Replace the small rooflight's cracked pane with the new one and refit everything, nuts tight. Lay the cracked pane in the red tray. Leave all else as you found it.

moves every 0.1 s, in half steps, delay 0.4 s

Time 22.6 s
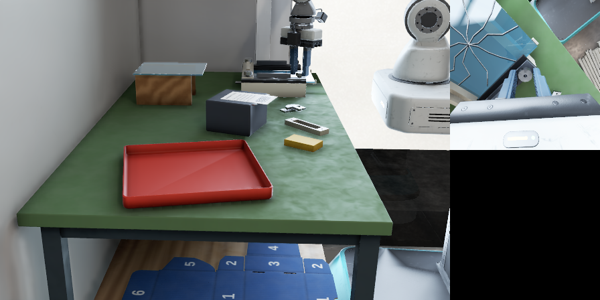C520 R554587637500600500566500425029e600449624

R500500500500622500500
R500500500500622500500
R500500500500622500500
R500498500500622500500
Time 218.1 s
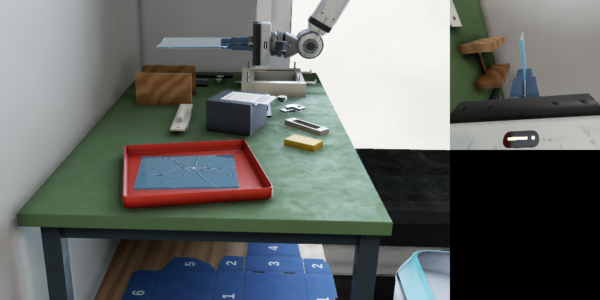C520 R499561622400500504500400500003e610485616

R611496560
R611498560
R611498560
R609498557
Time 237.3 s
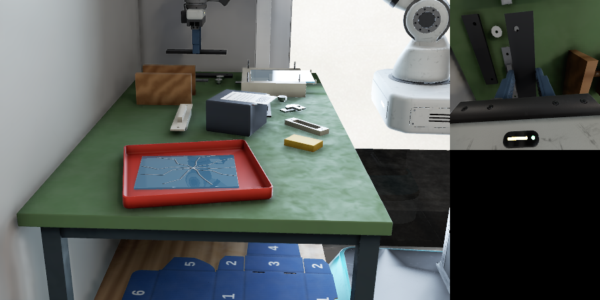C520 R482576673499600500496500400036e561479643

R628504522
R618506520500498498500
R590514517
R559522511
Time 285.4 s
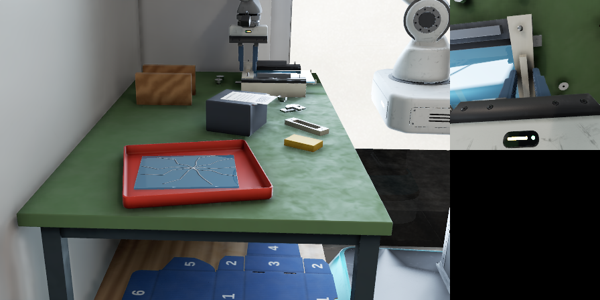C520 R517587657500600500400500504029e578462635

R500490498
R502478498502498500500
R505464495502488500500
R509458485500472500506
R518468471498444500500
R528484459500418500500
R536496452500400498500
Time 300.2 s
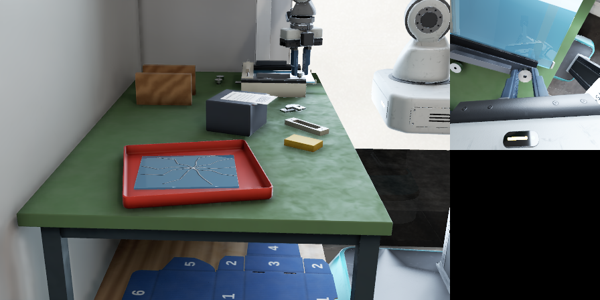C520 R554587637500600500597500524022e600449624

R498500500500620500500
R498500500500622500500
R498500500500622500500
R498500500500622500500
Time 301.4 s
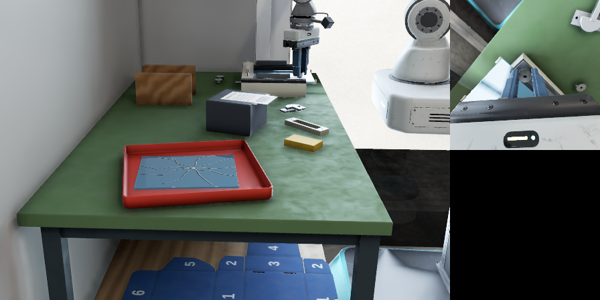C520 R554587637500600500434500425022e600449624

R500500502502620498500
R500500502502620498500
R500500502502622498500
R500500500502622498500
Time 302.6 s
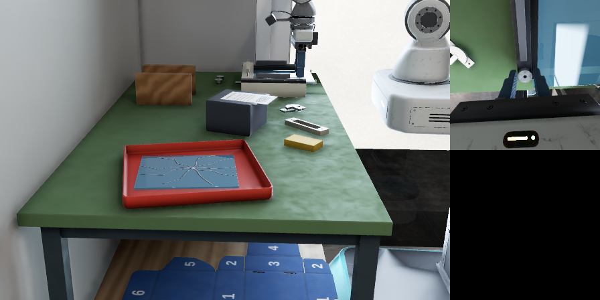C520 R553587637500600500500500600028e600449624

R500500500500378500500
R502500500500378500500
R500500500498378500500
R500500500498378500500
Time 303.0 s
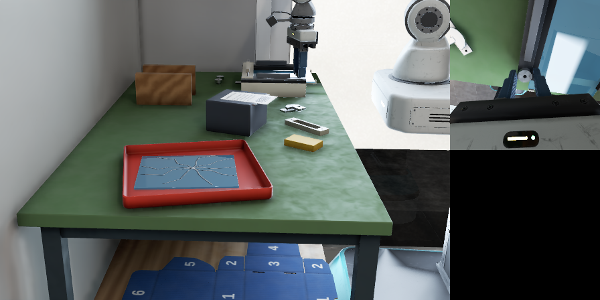C520 R553587637500600500467500594028e600449624

R500500500500378500500
R500500500500378500500
R500500500500378500500
R500500500500378500500
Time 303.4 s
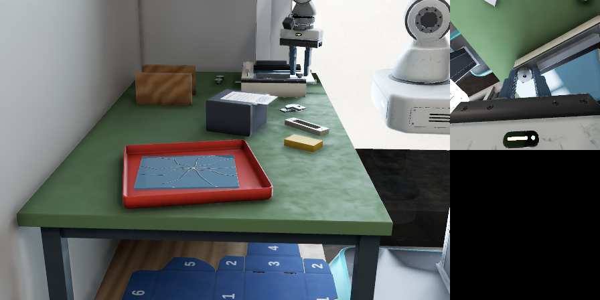C520 R554587637500600500406500535028e600449624

R500500500498378500500
R500498500498380500500
R500500500500380500500
R500500500500378500500
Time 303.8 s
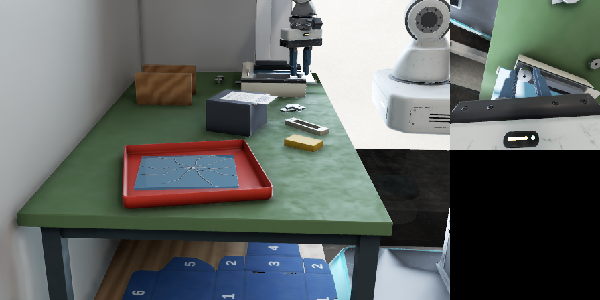C520 R553587637500600500414500449028e600449624

R502500500500378500500
R500500500500378500500
R500500500500378500500
R500500500500378500500
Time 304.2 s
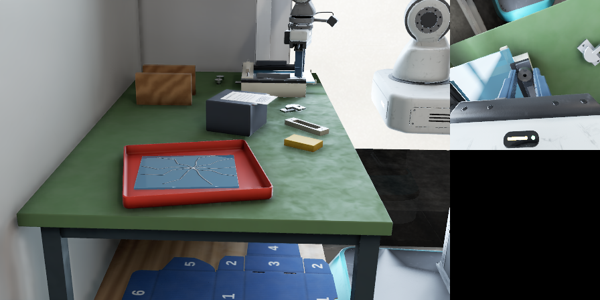C520 R553587637500600500474500404028e600449624

R500498500500378500500
R500498500498378500500
R500500500498378500500
R500500500500378500500
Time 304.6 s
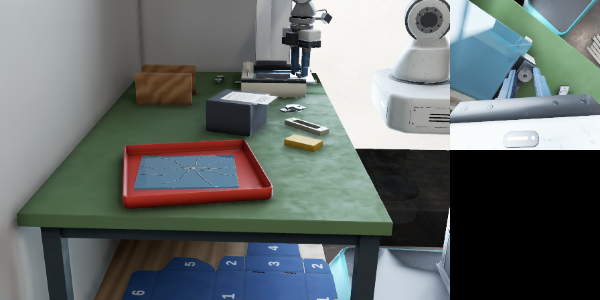C520 R554587637500600500558500419028e600449624

R500500500500378500500
R500500500500380500500
R500500500498388500489
R500500500498428500500
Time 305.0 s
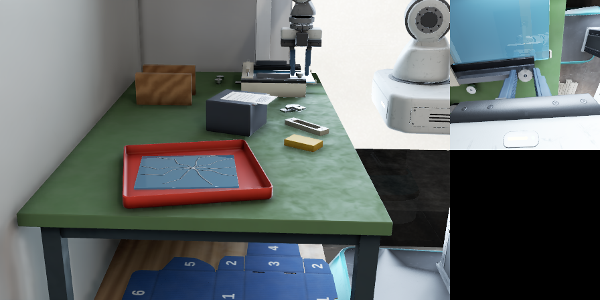C520 R553587637500600500600500505028e600449624

R500498500500472500500
R500500500
R500500500500500502500
R500500500500500502493
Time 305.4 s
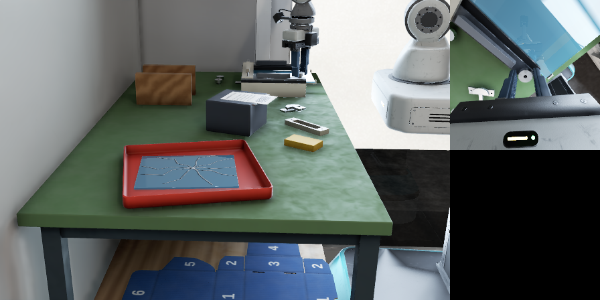C520 R553587637500600500561500579028e600449624

R500500500500500500504
hold
hold
hold
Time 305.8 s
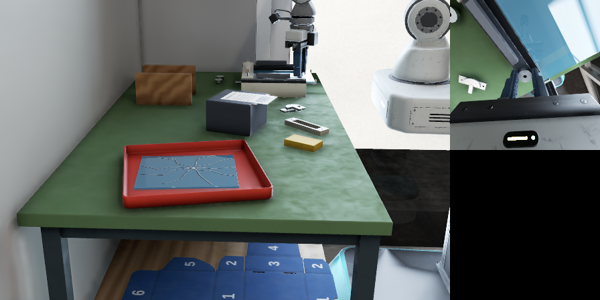C520 R554587637500600500551500586023e600449624

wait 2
R500500500500550500500
R500500500500600500500
R500500500502620500500
R500500500502620500500
R500500500502622500500
R500500500502622500500
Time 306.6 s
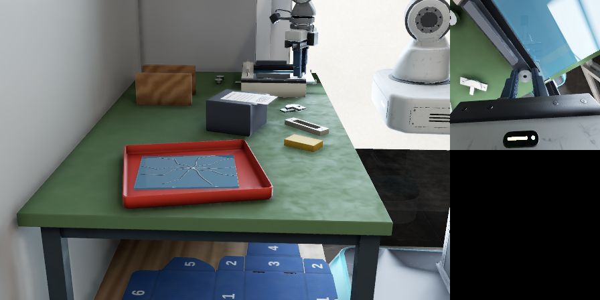C520 R554587637500600500561500579023e600449624

R498500500502622498500
R498500500500622498500
R498500500500622500500
R498500500500622500500
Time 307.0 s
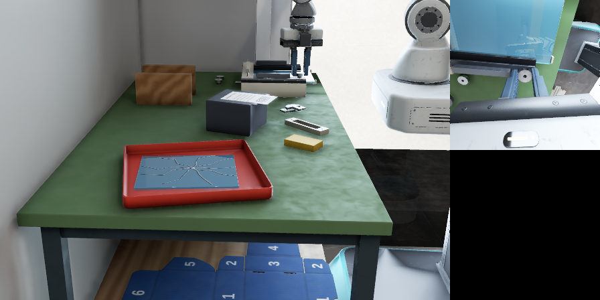C520 R554587637500600500600500503023e600449624

R498500500500622500500
R498500500500622500500
R498500500500622500500
R498500500502622500500
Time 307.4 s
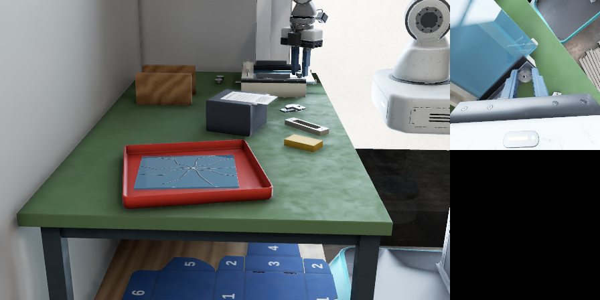C520 R554587637500600500566500425023e600449624

R498500500502622498500
R498500500502622498500
R498500502502622500500
R498500502502622500500
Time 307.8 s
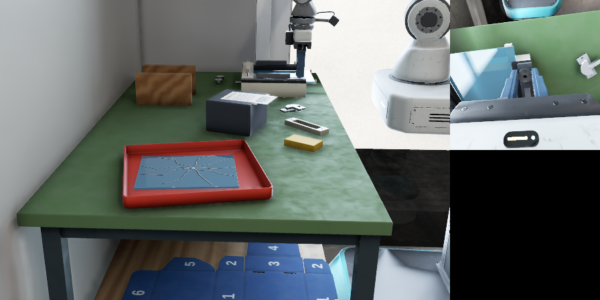C520 R554587637500600500483500401023e600449624

R498500502502622500500
R498500502502622498500
R500500502502620498500
R500500502502620498500
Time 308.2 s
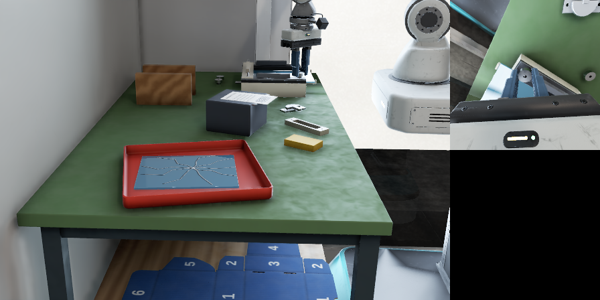C520 R554587637500600500413500451023e600449624

R500500502502622498500
R500500502502622498500
R500500500500622498500
R500500500500614500510
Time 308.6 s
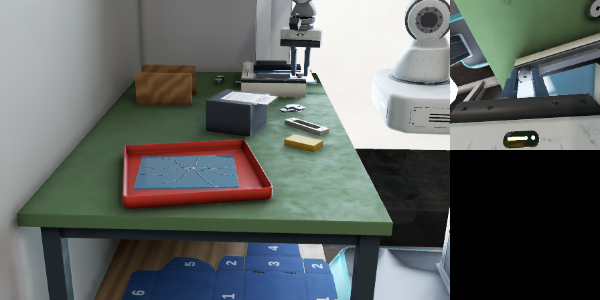C520 R554587637500600500407500536023e600449624

R500500500500574500505
hold
hold
R500500500500492500500
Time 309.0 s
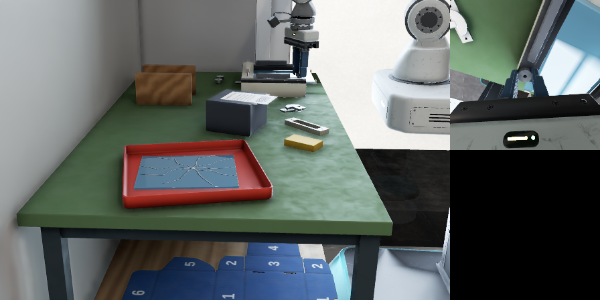C520 R554587637500600500469500595023e600449624

R500500500500450500500
R500498500500406500500
R500498500500384500500
R500500500500378500500
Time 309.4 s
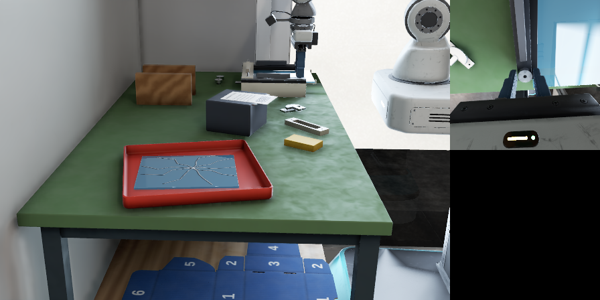C520 R554587637500600500501500600028e600449624

R500500500500378500500
R500500500498378500500
R500500500498378500500
R500500500500378500500
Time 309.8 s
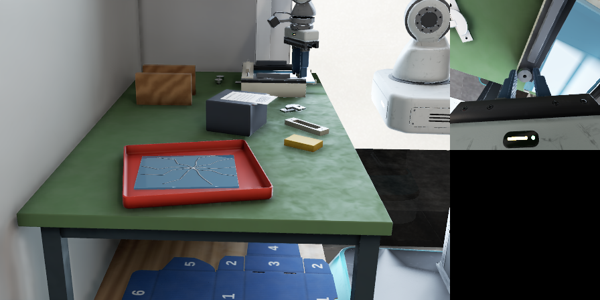C520 R553587637500600500448500585028e600449624

R500500500500378500500
R502500500500378500500
R500500500498378500500
R500500500498378500500
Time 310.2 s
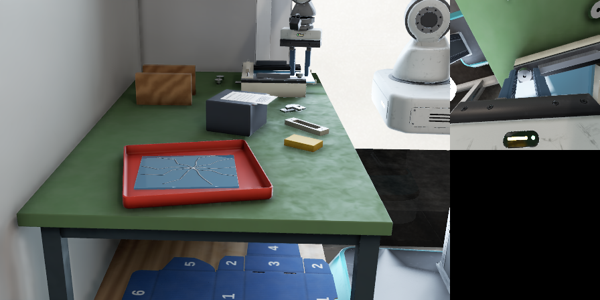C520 R553587637500600500401500513028e600449624

R500500500500380500500
R500500500500380500500
R500498500500378500500
R500498500500378500500
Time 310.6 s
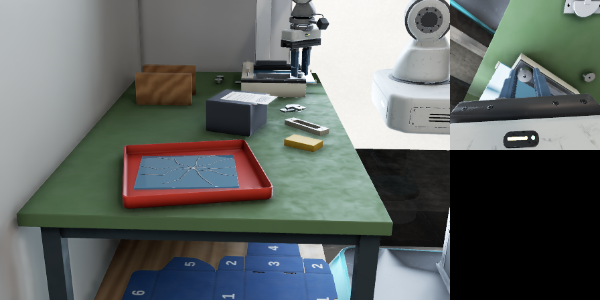C520 R554587637500600500420500440028e600449624

R500500500500378500500
R500500500498378500500
R500500500498378500500
R500500500500378500500
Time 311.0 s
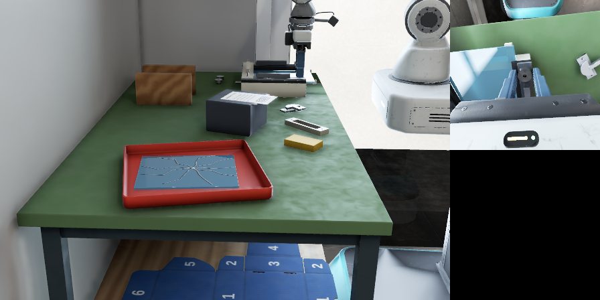C520 R553587637500600500495500400028e600449624

R500500500500378500500
R500500500500378500500
R500500500500378500500
R502498500498378500500
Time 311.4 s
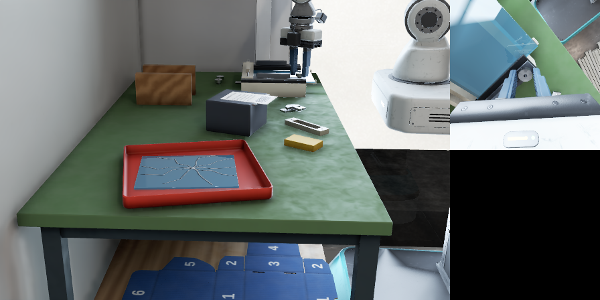C520 R553587637500600500581500442028e600449624

R500498500498378500500
R500500502500388500489
R500500500500428500500
R500500500500472500500
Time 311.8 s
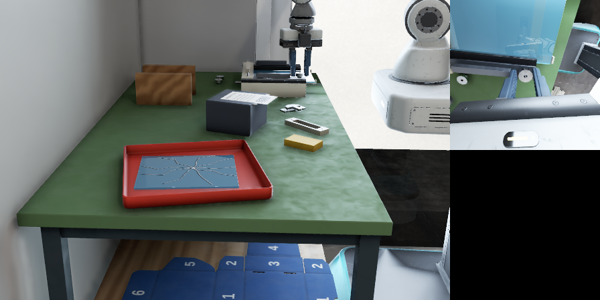C520 R553587637500600500599500516028e600449624

hold
hold
R500500500500500500493
R500500500500500500504
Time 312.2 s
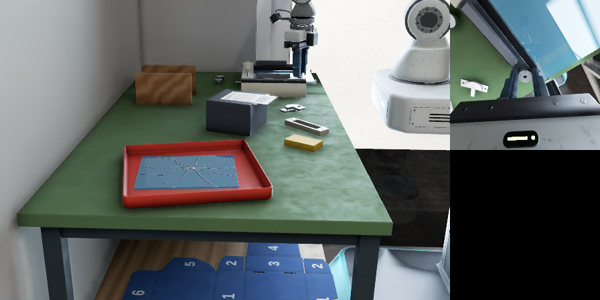C520 R553587637500600501553499585024e600449624

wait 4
R500500500500550500500
R500500500500598502500
R500500500500620502500
R500500498500620500500
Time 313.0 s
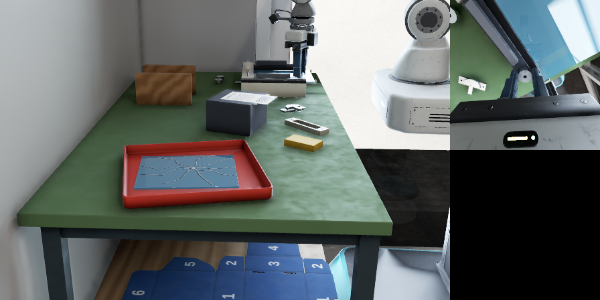C520 R553587637500600501551499586023e600449624

R500500498500622500500
R500500498502622500500
R498500498502622500500
R498500498502622500500
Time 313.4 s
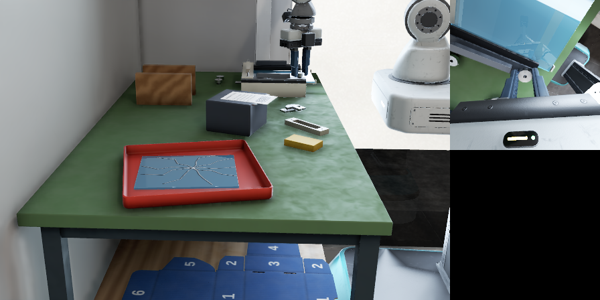C520 R554587637500600500593500535023e600449624

R498500500500622500500
R498500500500620500500
R498500500502620500500
R498500500502622500500
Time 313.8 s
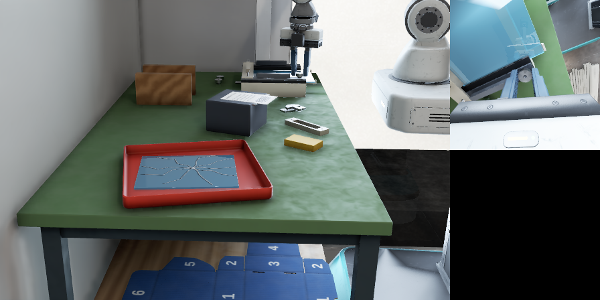C520 R554587637500600500587500450023e600449624

R498500500502622500500
R498500500502622500500
R498500500502622500500
R498500502502622500500
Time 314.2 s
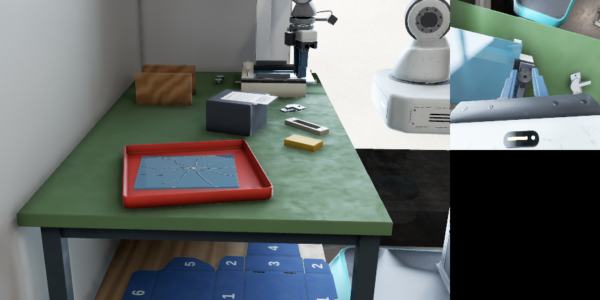C520 R554587637500600500517500401023e600449624

R498500502502622498500
R498500502502622498500
R498500502502620498500
R498500502502620498500
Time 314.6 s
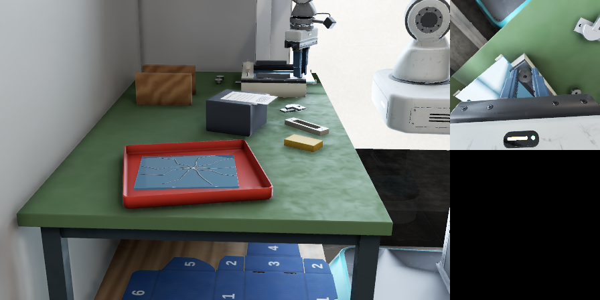C520 R554587637500600499434499425023e600449624

R500500502502622498500
R500500502502622498500
R500500502502620498500
R500500502500620498500
